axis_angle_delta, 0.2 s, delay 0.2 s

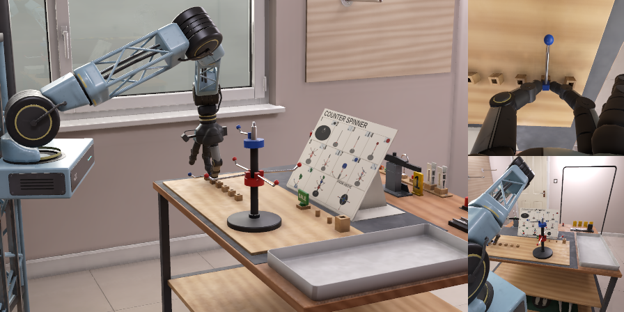R 515 583 53, 6 2 -100, -38 93 0, 12, tips 0 -19 176, 30 125 157, 0 16 178, -30 125 157. Base. Camera 564 -1870 702, 1 97 -24, 100 -1 -1

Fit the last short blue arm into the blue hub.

position: 0.0 0.1 2.3; gripper: 0.0; thumb: 0.0 1.9 -0.8; index: 0.0 -0.8 0.7; middle: 0.0 -2.8 -1.4; ring: 0.0 -0.7 0.6
